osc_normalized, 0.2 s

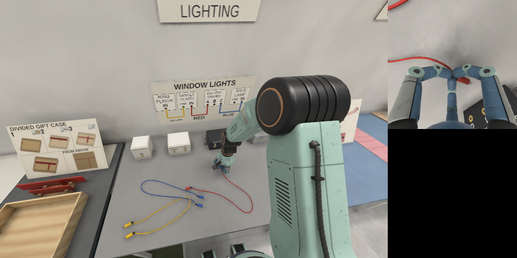R 414 -27 34, 0 0 -100, 100 9 0, 5, tips 0 -10 132, 9 4 133, -10 5 132. Base. Head -9 43. Camera 55 197 705, 72 -12 -68, -16 -99 0

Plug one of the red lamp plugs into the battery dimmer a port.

[0.078, 0.012, 0.108, -0.002, -0.014, -0.042, 1.00, 0.000, 0.000, 0.000, 0.000, 0.000, 0.000, 0.000, 0.000, 0.000, 0.000, 0.000, 0.000, 0.000, 0.000]
